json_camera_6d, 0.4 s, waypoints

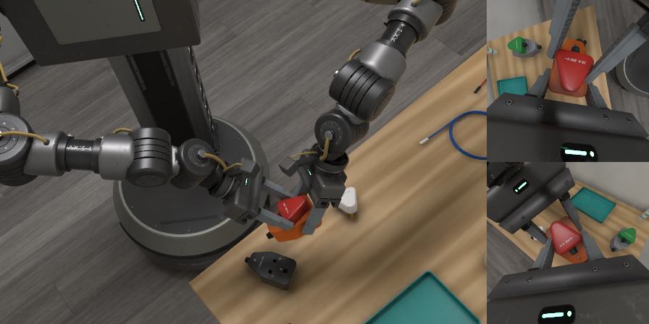R 81 92 1059, 84 42 35, -12 77 -63, 51. L 115 103 1081, -26 78 57, -24 -63 74, 59. Camera 1154, -11 -49 -86
{"right": {"position": [0.081, 0.092, 1.059], "rotation": [0.533, -0.482, -0.695, -0.123, 0.769, -0.627], "gripper": 0.051}, "left": {"position": [0.115, 0.103, 1.081], "rotation": [-0.936, -0.053, -0.349, -0.242, -0.625, 0.742], "gripper": 0.059}}

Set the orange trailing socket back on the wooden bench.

{"right": {"position": [0.081, 0.089, 1.057], "rotation": [0.535, -0.482, -0.695, -0.120, 0.770, -0.626], "gripper": 0.041}, "left": {"position": [0.116, 0.103, 1.081], "rotation": [-0.935, -0.053, -0.350, -0.242, -0.625, 0.742], "gripper": 0.050}}
